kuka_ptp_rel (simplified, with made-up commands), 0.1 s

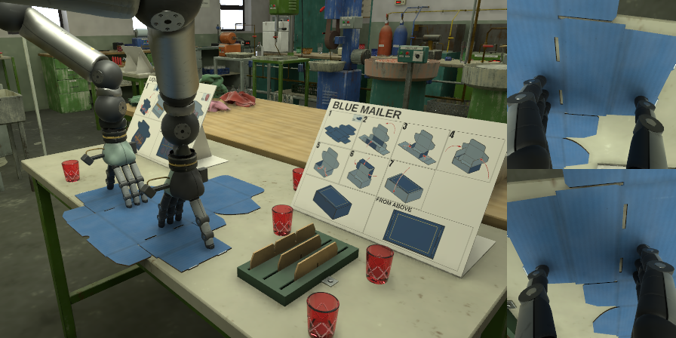R joints 86 22 -122 83 -55 -1 62, 544 -147 797, 1 1 -100, 0 100 1, 126, tips 0 -77 144, 23 75 147, 0 75 146, -23 75 146. L joints 85 24 -121 84 -56 -2 62, 541 154 797, 2 -1 -100, -1 100 -1, 126, tips 0 78 144, 23 -74 146, 0 -74 147, -23 -74 147. Torso joints 791. Base. Camera 99 -822 1220, 65 68 -33, 72 -69 -1

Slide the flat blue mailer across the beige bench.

R: PTP_REL {A1 -0.02, A2 1.34, A3 0.12, A4 3.28, A5 -0.19, A6 -1.82, A7 1.37}
R: SET_thumb({thumb_x 0.0, thumb_y 1.5, thumb_z 0.3})
L: PTP_REL {A1 -0.01, A2 0.98, A3 0.07, A4 3.19, A5 -0.18, A6 -1.75, A7 1.67}
L: GRIP(118.9)
